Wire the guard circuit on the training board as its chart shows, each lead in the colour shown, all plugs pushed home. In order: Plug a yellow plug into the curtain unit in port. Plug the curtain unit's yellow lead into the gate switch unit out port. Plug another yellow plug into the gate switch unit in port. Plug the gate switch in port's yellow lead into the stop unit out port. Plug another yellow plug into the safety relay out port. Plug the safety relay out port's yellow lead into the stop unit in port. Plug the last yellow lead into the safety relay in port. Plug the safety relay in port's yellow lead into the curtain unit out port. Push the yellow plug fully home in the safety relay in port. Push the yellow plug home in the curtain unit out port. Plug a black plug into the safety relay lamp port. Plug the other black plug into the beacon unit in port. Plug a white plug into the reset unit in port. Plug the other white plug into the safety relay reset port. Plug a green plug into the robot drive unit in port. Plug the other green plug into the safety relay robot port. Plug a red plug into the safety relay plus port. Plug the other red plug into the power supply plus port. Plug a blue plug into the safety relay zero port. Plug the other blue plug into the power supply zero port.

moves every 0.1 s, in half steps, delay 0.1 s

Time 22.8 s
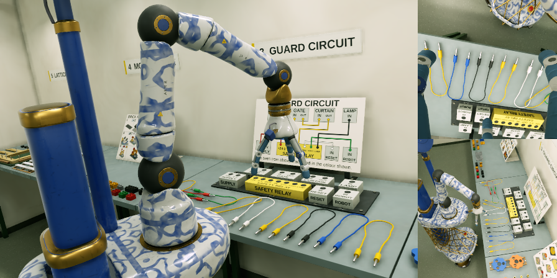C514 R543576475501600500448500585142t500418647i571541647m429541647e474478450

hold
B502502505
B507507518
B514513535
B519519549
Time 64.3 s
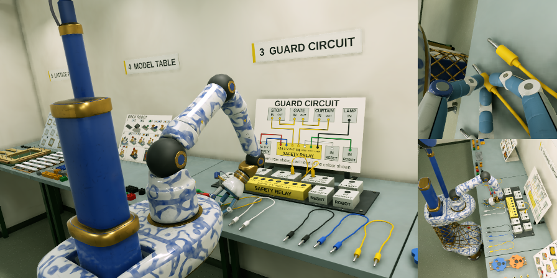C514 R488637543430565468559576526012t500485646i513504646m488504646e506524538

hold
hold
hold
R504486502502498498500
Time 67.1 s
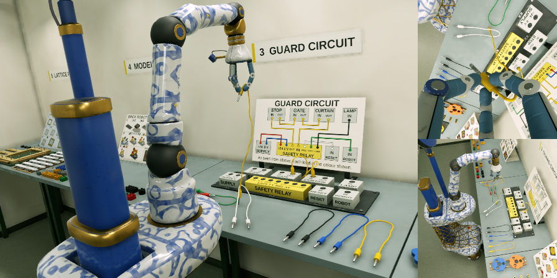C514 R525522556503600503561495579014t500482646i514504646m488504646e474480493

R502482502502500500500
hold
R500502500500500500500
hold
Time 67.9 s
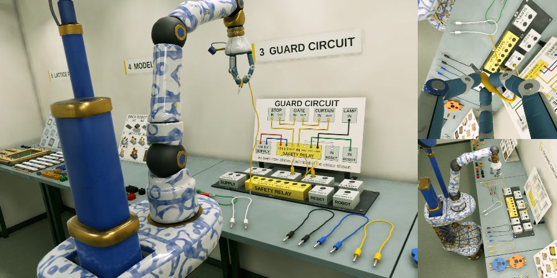C514 R525520556503600504561495579014t500482646i513504646m488504646e474480493

hold
hold
hold
hold
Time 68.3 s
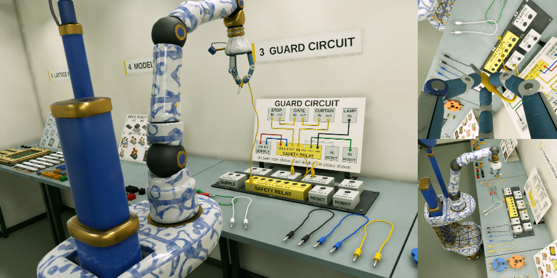C514 R525520556503600504561495579014t500482646i513504646m488504646e474480493

hold
hold
hold
hold
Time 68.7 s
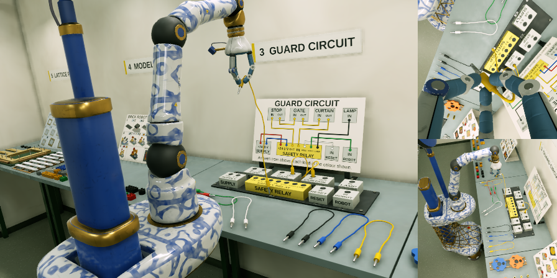C514 R525520556503600504561495579014t500482646i513504646m488504646e474480493

hold
hold
hold
hold
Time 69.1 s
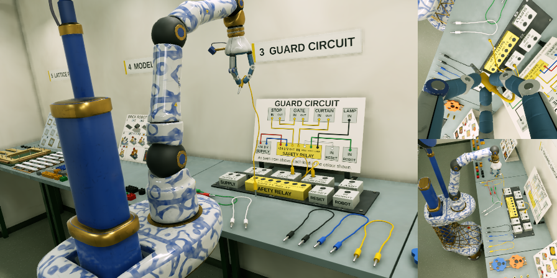C514 R525520556503600504561495579014t500482646i513504646m488504646e474480493

hold
hold
hold
hold
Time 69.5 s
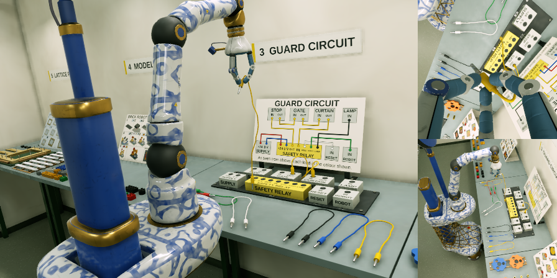C514 R525520556503600504561495579014t500482646i513504646m488504646e474480493

hold
hold
hold
hold
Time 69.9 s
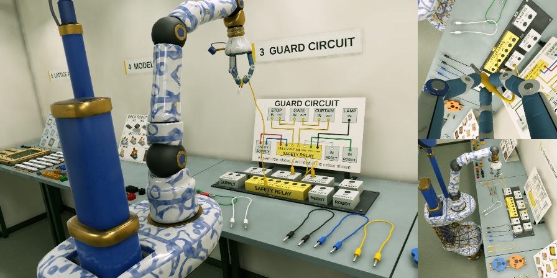C514 R525520556503600504561495579014t500482646i513504646m488504646e474480493

hold
hold
hold
hold
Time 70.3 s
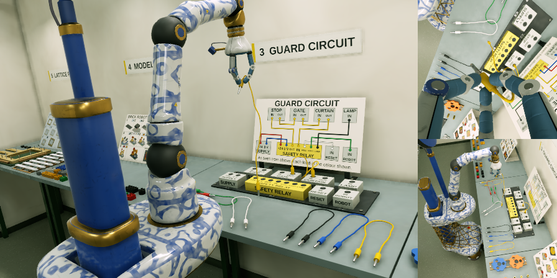C514 R525520556503600504561495579014t500482646i513504646m488504646e474480493

hold
hold
hold
hold
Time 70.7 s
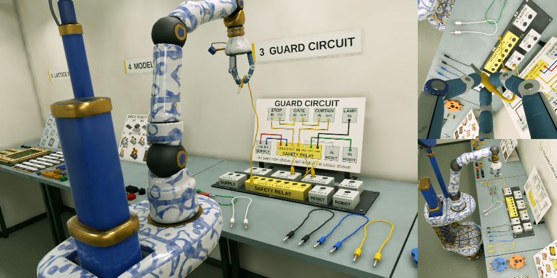C514 R525520556503600504561495579014t500482646i513504646m488504646e474480493

hold
hold
R494504462498500502500
R486508427496500502500
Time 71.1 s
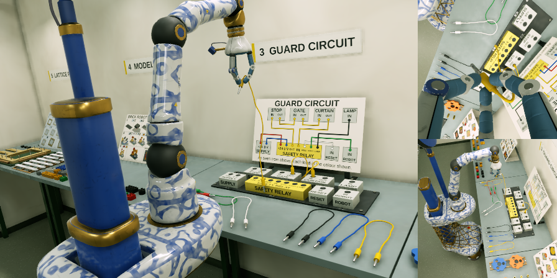C514 R525520553503600503561496579014t500482646i513504646m488504646e473479491

R484506409496500502500
R486508411494500504500
R486510413494500504500
R486510413494500504500
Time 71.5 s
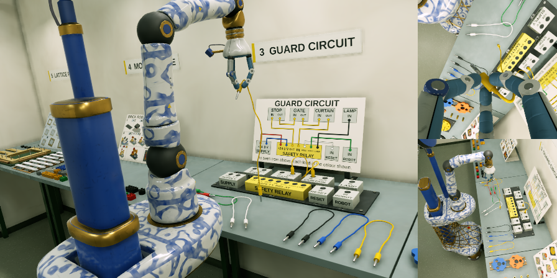C514 R522522536501600501561499579014t500482646i513504646m488504646e467477480

R486512417494500504500
R491518428
R498530454
R505546482500500498500
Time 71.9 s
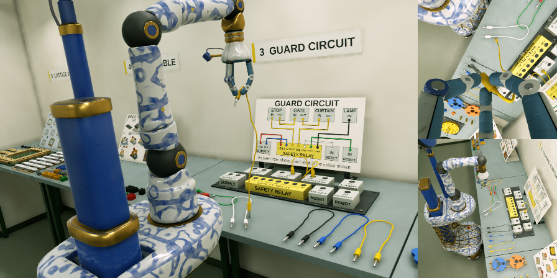C514 R519526519499600499561501579014t500482646i513504646m488504646e460478469

R517562513504500496500
R524570539508500494500
R531568561510500492500
R536564572512500491500
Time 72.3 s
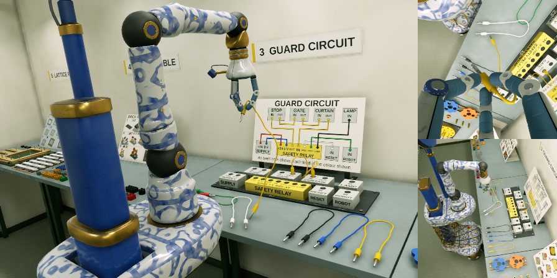C514 R523540524502600502561497579014t500482646i513504646m488504646e460478468

R538560580512500491500
R542554586512500491500
R542550588514500489500
R542550588514500489500
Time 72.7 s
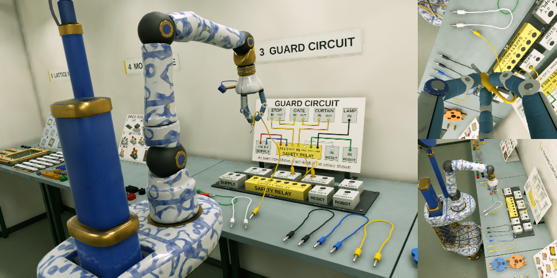C514 R532553542508599510561488579014t500482646i514504646m488504646e468477480

R542552586514500489500
R542556588514500489500
R542558584514500489500
R540562582515500489500e529522565
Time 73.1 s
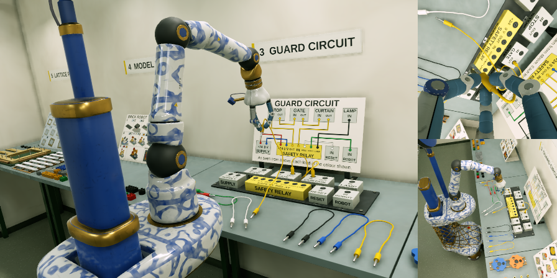C514 R542565561514597518560477577014t500482646i514504646m488504646e476480493

R538564580515500489500
R538566580513500487500
R540568578514500489500
R540568578515500489500
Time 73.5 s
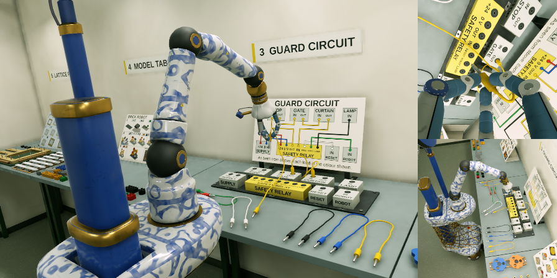C514 R551581580521594527557466574014t500482646i514504646m488504646e485489511

R538570578517500487500
R534572574515500487500
R531574569515500489500
R529574563515500489500
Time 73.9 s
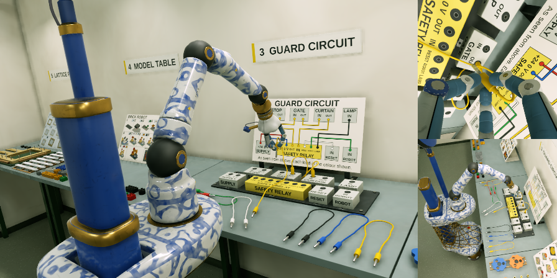C514 R558594595528589535555455571014t500482646i514504646m488504646e491496521

R524572551514500491500
R518564539510500494500
R509540522506500496500
hold
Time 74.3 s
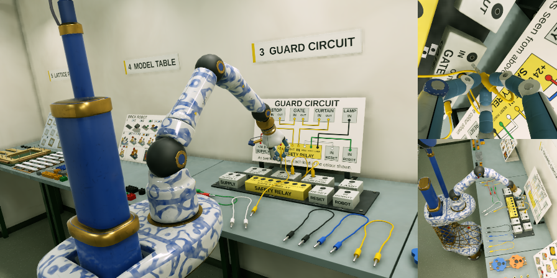C514 R563609605532585541552447567014t500482646i514504646m488504646e499508530

hold
hold
R504512506
R506524508
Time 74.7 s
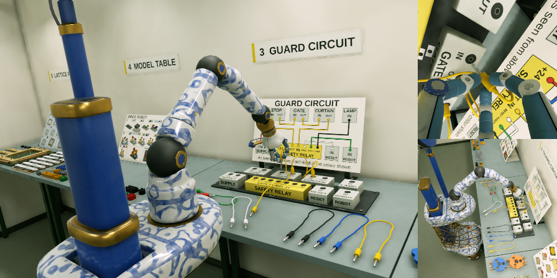C514 R564610605533585542552447567014t500482646i514504646m488504646e500509531

R504524506
R500514502
R498508500
R498510500
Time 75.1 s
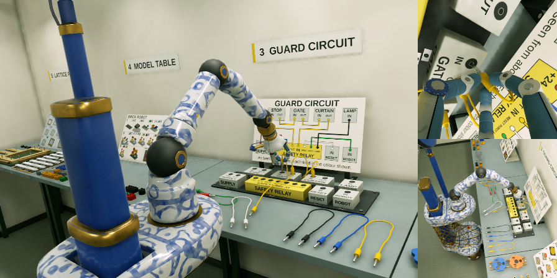C514 R564614606533585542552447567014t500482646i514504646m488504646e501512532

R498510496
R496510492
hold
R498502496
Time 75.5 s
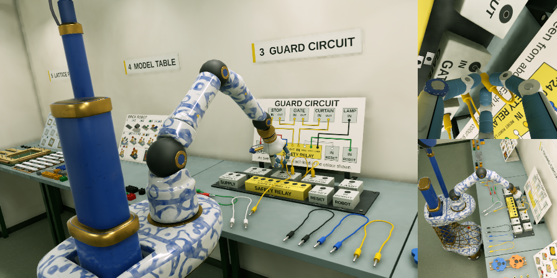C514 R564616605533585542552447567014t500482646i514504646m488504646e502512532

hold
hold
Ri494499498m506499498
R500502500i498500499m502500499
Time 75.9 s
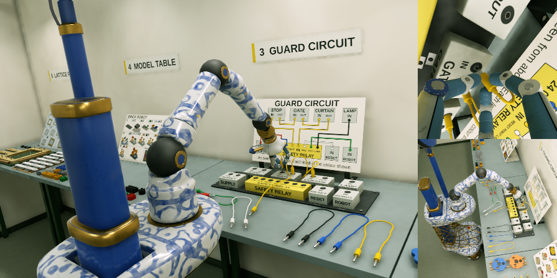C514 R563616605533585542552447567014t500482646i514504646m488504646e502512532

Ri501500500m499500500
Rt500498500i501501500m499501500
Rt500499500i501501500
Rt500501500
Rt500502500
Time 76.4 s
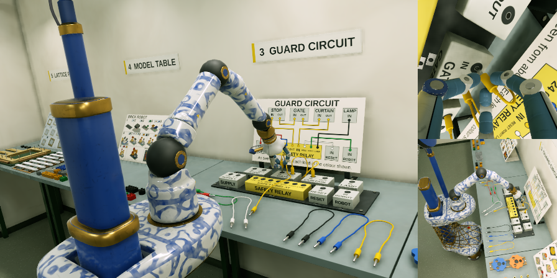C514 R563617605533585542552447567017t500482646i516505646m487505646e502512532

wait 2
R502498500
R502496502498500502500
R502488502488500509500
R502484504479500515500
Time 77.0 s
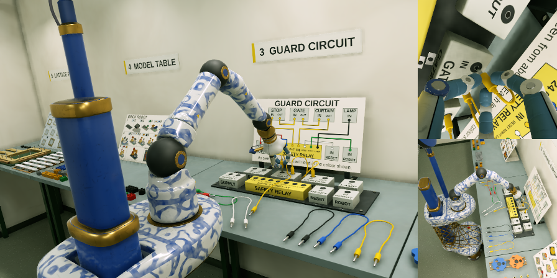C514 R564616605532585542552447567016t500482646i516505646m487505646e502512532

R502482506475500519500
R502484508473498521500
R502486508473498521500i502503500m496503500
R504490506475500519500t500499501i501504500m497504500
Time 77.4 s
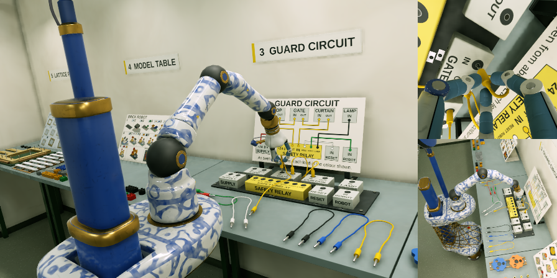C514 R564613606518596523558470576016t500482646i516505646m487505646e503521538

R502496504485500513500
R500500500494500504500
Ri500501500
hold
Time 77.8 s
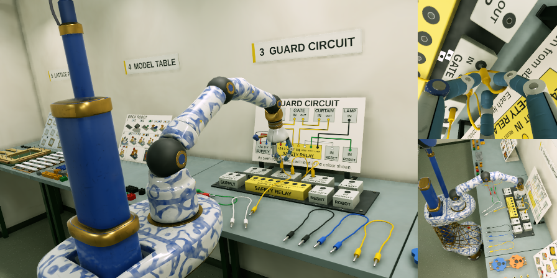C514 R564612606511598514560482578021t500481647i516509646m484509646e505526540

Rt500503500i498499500m502499500
R496498496t500505500i496498500m504498500
R492496494t500505500i496498500
R492498496500502502500t500505500i496498500m504498500
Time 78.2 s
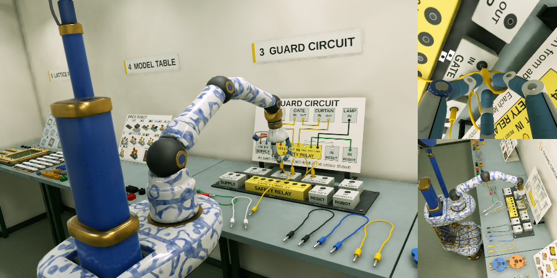C514 R563612605511598514560482578016t500485647i514508647m486508647e505526540

Rt500501500i499500500m501500500
R500502498500500500500t500506497i492496496m508496496
R502502494t500501500i498499500m502499500
R502504496t500503499i496498498m504498498
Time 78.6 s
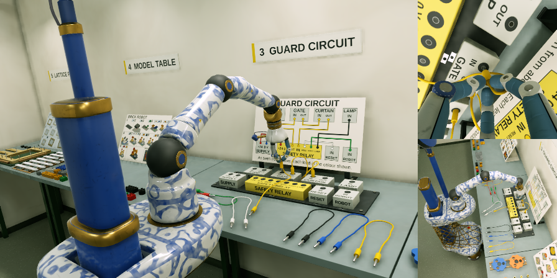C514 R563612605511598514560482578005t500491645i509505645m491505645e504524539

R500508498t500503499i495498498m504498498
R500516498t500504498i495497497m505497497
R500520498
R500526498
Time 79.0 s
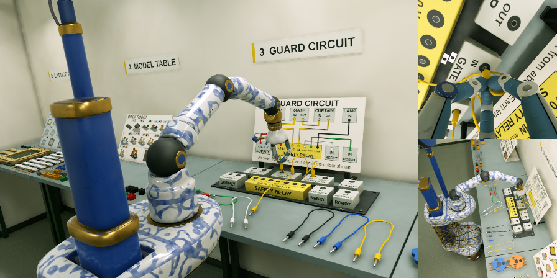C514 R563614604511598514560482578002t500492645i509504644m491504644e504525539

R498528500t500503499i494498498m506498498
R498530500t500503498i493498497m507497497
R498534498t500504498i492497497m508497497
Ri491496496m509496496
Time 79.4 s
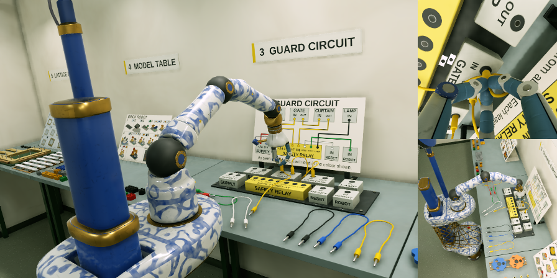C514 R563617604511598515560481578001t500494644i509504644m491504644e505526540

R496518498t500504498
Ri490496495
Rt500505498i489495495m511495495
Rt500505497i489495494m511495494
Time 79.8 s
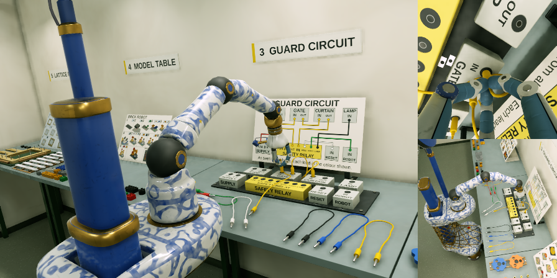C514 R563618604512598515560481578000t500495644i509504644m492504644e505527540

hold
R498512500t500500499i494498497m506498497
R498508498t500490502i504503501m496503501
R498504498t500484503i511507503m490507503
R498500500t500485503i512508503m489508503
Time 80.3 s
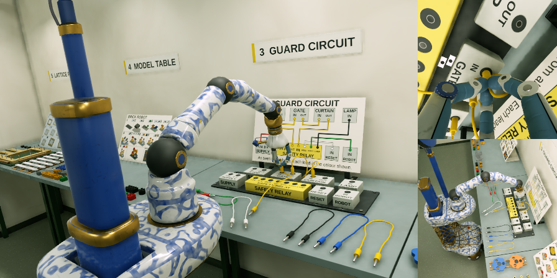C514 R563618604511598514560482578007t500489645i510505644m490505644e505527540

R500494502m491506502
R500490500i503503500m496503501
R500484500i501501500
R500480502
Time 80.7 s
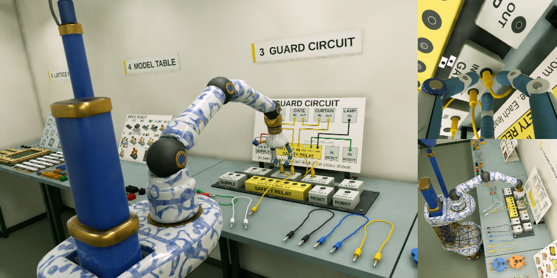C514 R563617605511598514560482578030t500478647i520512647m480512647e505526540

R500484502
Rm500499500
hold
hold
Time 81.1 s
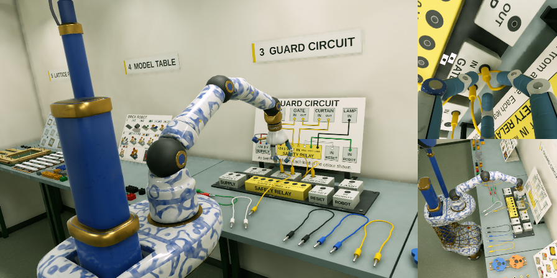C514 R563614605511598514560482578030t500477647i520512647m480512647e505525539

hold
hold
hold
R502514500
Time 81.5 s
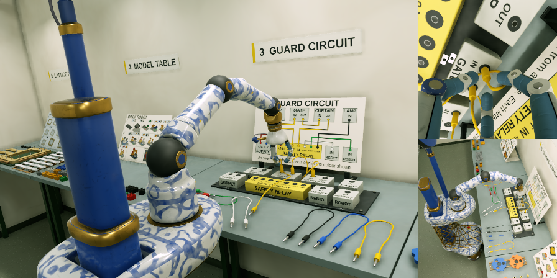C514 R563614605511598514560482578030t500477647i520512647m480511647e505525539

R502528502
R502532504
R502528504
R502518502
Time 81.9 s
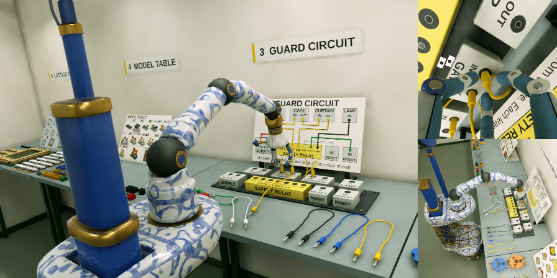C514 R563620605511598514560483578030t500477647i520512647m480511647e506529541

hold
hold
hold
Rt500506500i496497500m505498500
hold
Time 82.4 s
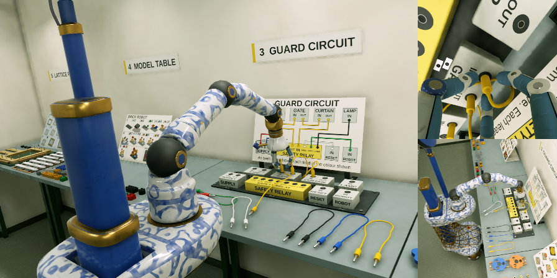C514 R563621606511598514560482578030t500478647i520512647m480511647e506530541

Rt500506500i495497500m505498500
Rt500506500i495497500m505497500
Rt500506500i495497500m505497500
Rt500506500i495497500m505497500
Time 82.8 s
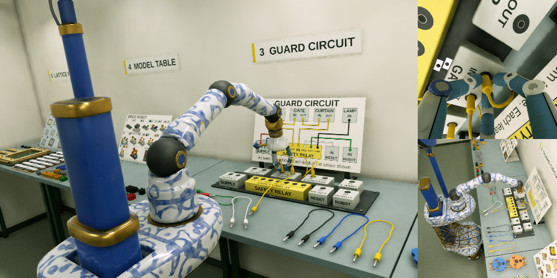C514 R563621606511598514560482578015t500486647i514508647m486508647e506530541

Rt500501499i495497499m501499499
Rt500500499i495497500
R500500500t500508497i494496497m508495496
Rt500518491i483491488m520488488
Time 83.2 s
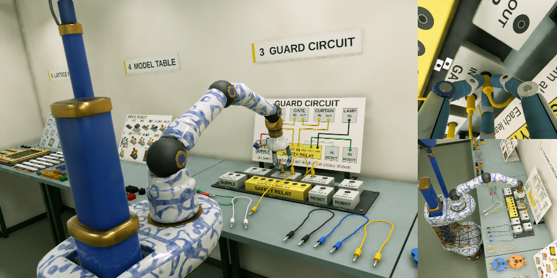C514 R563621606511598514560482578012t500486647i511506647m487508647e506530541

Rt500522488i478487483m526485483
hold
hold
Ri478488484m524484483
hold
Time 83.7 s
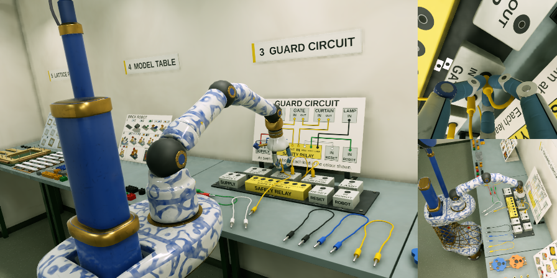C514 R563621605511598514560483578008t500489647i509505646m488508647e506530541

hold
R500490500500502500500
R500480500500508500500
R500474502500518500500t500521488i477488483m526483481
R500472500500530500500t500524486i474487480m528482478
R500480500500536498500t500526484i471485477m531480475
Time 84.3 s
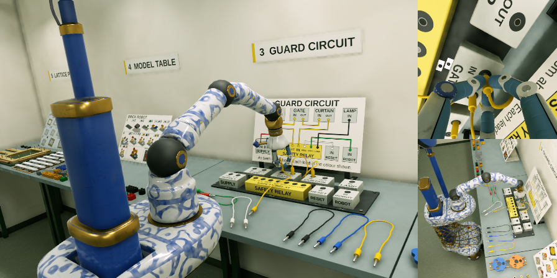C514 R563618606511599513568483571008t500489647i509505646m488507647e504529541

R500492500500538498500t500526483i470484475m532479473
R500498502500538500500t500524485i473485478m530480476
R500500500500538500500t500526483i471484475m532479473
R500500500500538500500
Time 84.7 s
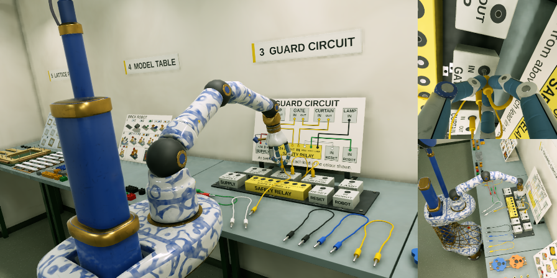C514 R563616606514599509585483549007t500490647i509505646m488508647e502530544

R500500500500536498500
R500500500500522498500
R500500500500508500500
Rt499521487i476488482m526482480
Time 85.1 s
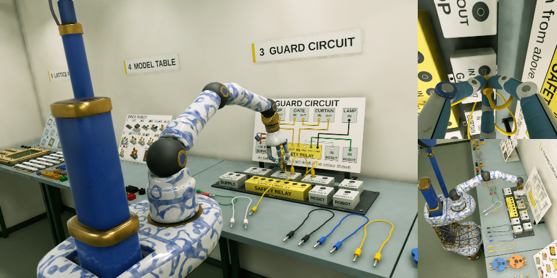C514 R563616606516598506594483531007t500490646i509505646m488508647e500531545

Rt499519489i479489485m523483483
Rt499518490i479490486
Rt500509496i490495494m512492493
Rt500500499i500499500m501500500
